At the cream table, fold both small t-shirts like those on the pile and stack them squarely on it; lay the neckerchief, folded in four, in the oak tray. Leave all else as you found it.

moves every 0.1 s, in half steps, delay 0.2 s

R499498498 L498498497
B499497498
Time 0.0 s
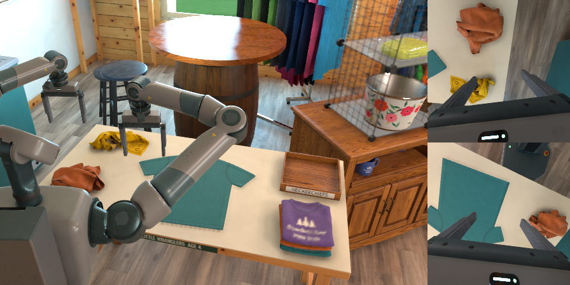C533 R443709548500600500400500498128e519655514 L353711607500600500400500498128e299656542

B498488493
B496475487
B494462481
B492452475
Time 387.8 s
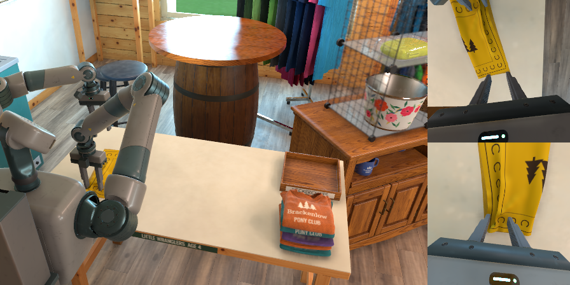C533 R387758556500600500597500478049e453640540 L385727619514599497403514522043e303664578

R509502495
R511502494500500500508
R512502496
R512500496500500500508
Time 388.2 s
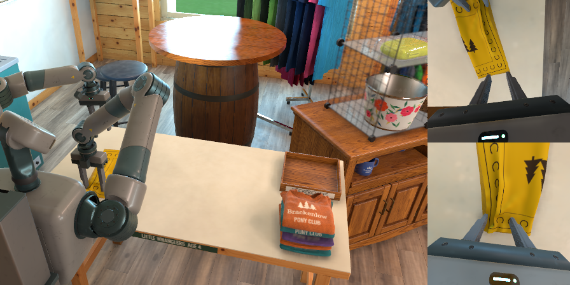C533 R388759556500600500597500478063e454640540 L385727619514599497403514522043e303664578

R512502496
R512502496500500500508
R514500495
R514500495500500500508
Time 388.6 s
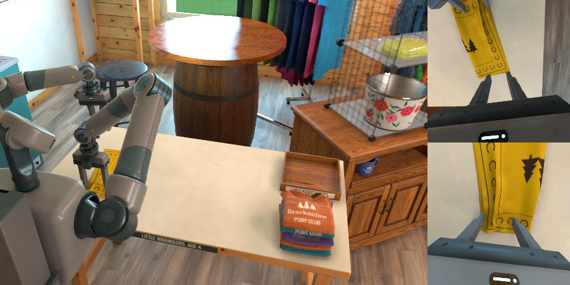C533 R389759556500600500598500478079e456640540 L385727619514599497403514522043e303664578

R514500495
R514502495500500500508
R514502495
R514500495500500500508
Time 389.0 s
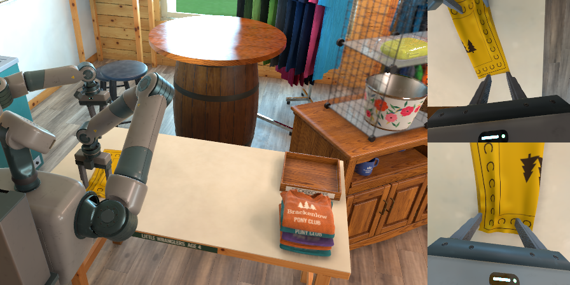C533 R392759555500600500598500478095e458640539 L385727619514599497403514522043e303664578

R513500497
R512500496500500500507
R512502496
hold
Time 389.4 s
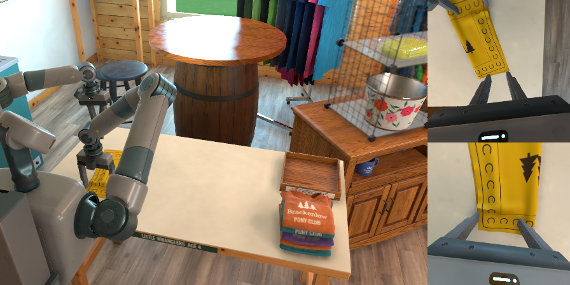C533 R394759555500600500598500478111e460640538 L385727619514599497403514522043e303664578

hold
hold
hold
R503488498 L499498496500494500500
R503472498 L498498494499486498503
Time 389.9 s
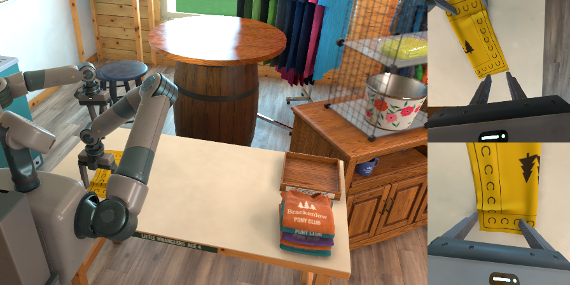C533 R395759554500600500598500478118e461640538 L385727619514599497403514522043e303664578

R502452499 L494498492497474500500
R500442497500498500497 L493498488496466498500e488492494
R502446499501490502500 L491498485494462499500
R503456500501478502496 L491500482493462498500
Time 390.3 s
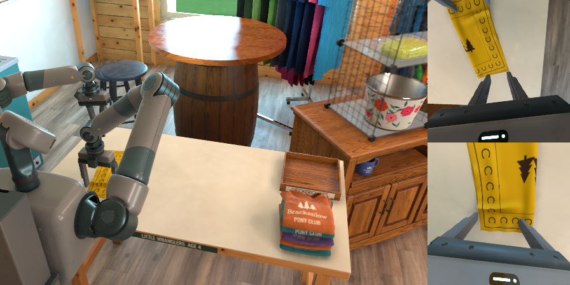C533 R395755554500600500598500478118e462638536 L385727618514599497402515515046e302664577

R507466502502468503500 L492502481492464499500
R511472504502462503496 L496502478492464499503
R515474506502460503500 L494502476492464499500
R520476510502460503497 L495502474493464498500
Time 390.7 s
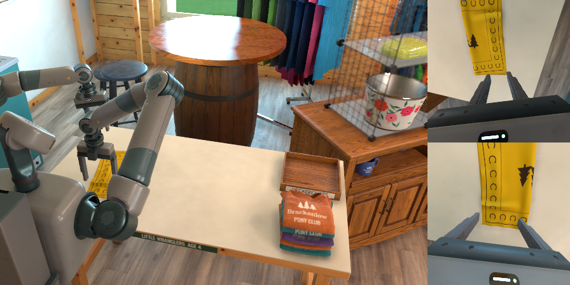C533 R396747555499600501599501489111e466636533 L383727616516599497402516491046e299662576

R523478513502460503500 L492504473493464498500
R524480514505460504496 L494506472492464496500
R527482515505460504500 L494508472490464497500e482494493
R528484516502460503496 L492508471490464497503
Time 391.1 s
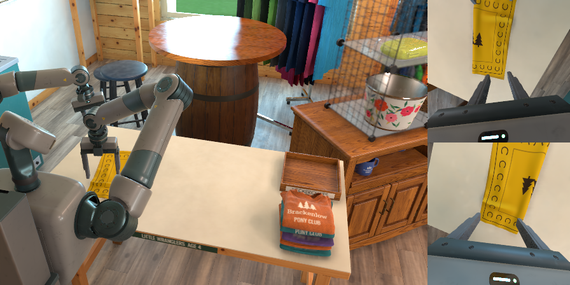C533 R399743557496600502599503513104e474638532 L382728612518598496406516469049e295662575

R528486516502460503500 L494506469492464499500
R528488519502460503497e539524495 L492506471492464499500
R525488519504460502500 L494508469492464499500
R523490520502460503496 L492508471493464498500
